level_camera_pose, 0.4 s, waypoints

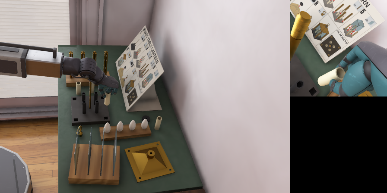R -39 951 1024, 1 100 -1, 82 -1 57, 3, tips 15 31 122, 16 67 123, 7 32 77, -8 29 70, -16 30 60. Base. Camera 1906, 10 67 73, 99 -15 0
R490738506501600499582499557003t500500500i500500500m500500500r500500500l500500500 B500500500

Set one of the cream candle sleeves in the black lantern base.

R479735510500600499579500561000t501511496i500490498m500499495r500499496l500500499
